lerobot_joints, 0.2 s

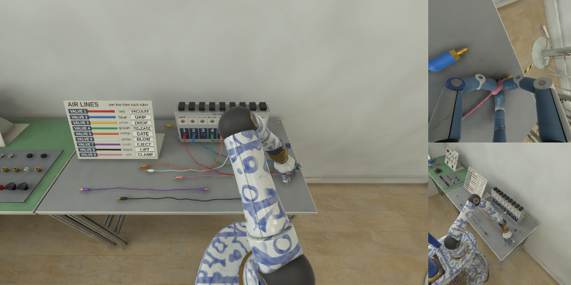R joints -23 55 -45 113 10 17 133, 479 -224 856, 3 -54 -84, -84 -47 27, 13, tips 0 -15 132, 12 7 131, -13 8 132. Torso joints 572. Base. Head 0 48. Camera 19 151 1595, 67 0 -74, 0 -100 0
{"j1.pos": -23.4, "j2.pos": 55.3, "j3.pos": -44.7, "j4.pos": 112.6, "j5.pos": 10.3, "j6.pos": 17.2, "j7.pos": 132.8, "grip.pos": 9, "thumb_x.pos": 0.0, "thumb_y.pos": -14.6, "thumb_z.pos": 131.9, "index_x.pos": 12.2, "index_y.pos": 6.8, "index_z.pos": 131.3, "middle_x.pos": -12.8, "middle_y.pos": 8.0, "middle_z.pos": 132.0, "t1.pos": 571.9, "forward.pos": 0.0, "left.pos": 0.0, "turn_left.pos": 0.0, "pan.pos": 0.0, "tilt.pos": 47.9}

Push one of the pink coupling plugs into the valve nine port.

{"j1.pos": -23.4, "j2.pos": 55.3, "j3.pos": -44.6, "j4.pos": 112.5, "j5.pos": 10.3, "j6.pos": 17.2, "j7.pos": 132.8, "grip.pos": 0, "thumb_x.pos": 0.0, "thumb_y.pos": -12.3, "thumb_z.pos": 130.4, "index_x.pos": 10.1, "index_y.pos": 6.0, "index_z.pos": 130.4, "middle_x.pos": -9.2, "middle_y.pos": 5.5, "middle_z.pos": 129.1, "t1.pos": 571.9, "forward.pos": 0.1, "left.pos": 0.0, "turn_left.pos": 0.0, "pan.pos": -0.1, "tilt.pos": 47.9}
